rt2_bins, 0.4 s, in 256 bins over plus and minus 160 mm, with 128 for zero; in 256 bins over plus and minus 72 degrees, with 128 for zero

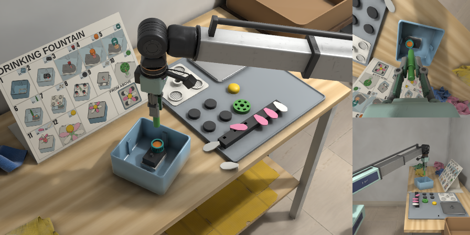R 782 -584 213, -1 0 -100, 83 56 -1, 16. Base. Camera 1320 125 1109, -45 -52 -72, -76 65 0

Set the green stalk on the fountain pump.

0 134 129 77 128 128 130 255 128 128 128
